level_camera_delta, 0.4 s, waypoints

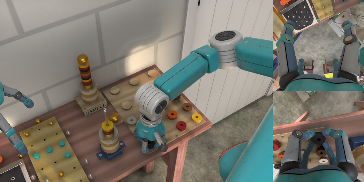R 27 809 506, -1 100 0, -92 -1 40, 27, tips 0 -19 123, 20 0 123, 0 21 123, -20 0 122. L -262 445 313, 0 100 0, 61 0 79, 126, tips 0 73 123, 73 0 123, 0 -73 123, -73 0 123. Camera 819, -1 74 67, 100 2 0

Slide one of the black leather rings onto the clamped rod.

R498480499500500500485t500508496i488500494m500487494r511500496 L500500500
